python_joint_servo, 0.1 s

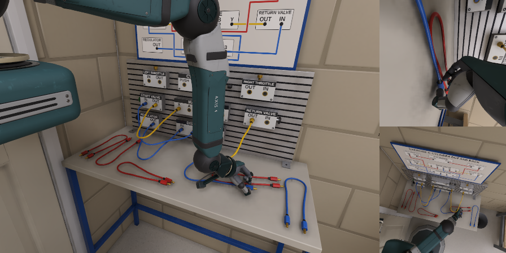R joints 33 87 91 -54 -56, 530 -326 6, 14 -68 -72, 99 15 5, 13, tips 17 27 107, 17 66 108, 7 44 74. Torso joints 787. Camera -61 -391 466, 82 42 -39, 47 -88 2
arm.servo_j([0.573, 1.510, 1.588, -0.950, -0.977])
arm.gripper.move(0.013)
arm.move_thumb(0.017, 0.027, 0.107)
arm.move_index(0.017, 0.066, 0.108)
arm.move_middle(0.007, 0.044, 0.074)
torso.move(0.787)

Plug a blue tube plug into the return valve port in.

arm.servo_j([0.573, 1.526, 1.569, -0.947, -0.976])
arm.move_index(0.017, 0.067, 0.107)
